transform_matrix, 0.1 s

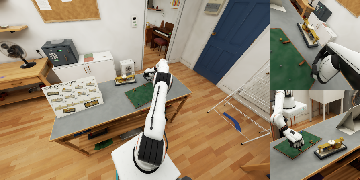R 673 -471 71, 0 0 -100, 93 35 0, 0, tips 24 52 155, 26 78 157, 9 64 89, -14 60 79, -31 60 72. Camera 11 112 783, 60 -36 -72, -52 -86 0
matrix: -0.355 0.935 0.001 0.673 0.935 0.355 -0.001 -0.471 -0.002 0.001 -1.000 0.071; gripper: 0.000; thumb: 0.024 0.052 0.155; index: 0.026 0.078 0.157; middle: 0.009 0.064 0.089; ring: -0.014 0.060 0.079; little: -0.031 0.060 0.072

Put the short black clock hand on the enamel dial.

matrix: -0.258 0.966 -0.002 0.703 0.966 0.258 -0.003 -0.436 -0.003 -0.003 -1.000 0.094; thumb: 0.025 0.059 0.152; index: 0.027 0.071 0.153; ring: -0.015 0.060 0.080
